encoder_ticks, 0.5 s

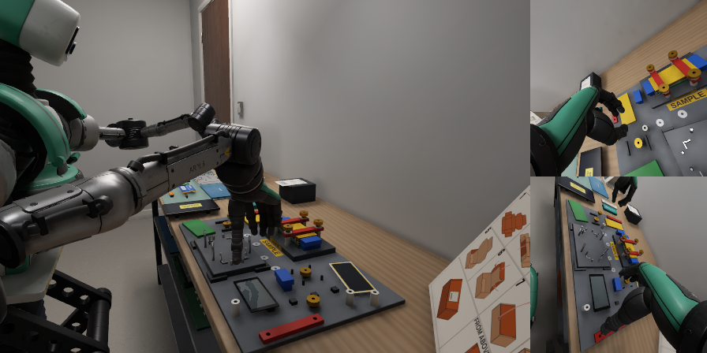R joints 57 85 -46 131 94 -58 -7, 404 -213 150, 1 0 -100, 64 77 1, 96, tips 15 -12 123, 21 106 124, 4 106 125, -13 107 122, -28 104 102. L joints 82 51 -69 117 50 -89 68, 522 159 163, 1 1 -100, -99 -14 -1, 22, tips 15 -29 123, 24 -65 125, 6 -66 125, -10 -40 66, -21 -39 59. Torso joints 251. Base. Camera 212 -714 400, 40 89 -23, 91 -41 1
2695,3016,1520,3534,3120,1392,1966,96,15,-12,123,21,106,124,4,106,125,-13,107,122,-28,104,102,2982,2631,1262,3377,2620,1032,2821,22,15,-29,123,24,-65,125,6,-66,125,-10,-40,66,-21,-39,59,251,0,0,2048

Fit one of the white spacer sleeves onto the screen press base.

2695,3017,1520,3534,3120,1392,1967,96,15,-12,123,21,106,124,4,106,125,-13,107,122,-28,104,102,2912,2623,1222,3375,2535,1077,2868,26,15,-26,125,24,-67,125,6,-68,125,-10,-40,65,-21,-39,60,251,0,0,2048
